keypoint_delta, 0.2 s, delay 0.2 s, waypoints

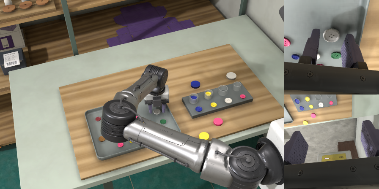R 342 663 1155, 0 100 0, 95 0 32, 94. L 3 1086 998, 0 100 0, 100 0 3, 40. Base. Camera 1949, -4 71 70, 100 5 0

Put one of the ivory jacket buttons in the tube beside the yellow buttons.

R500500500 L500510500 B499500500
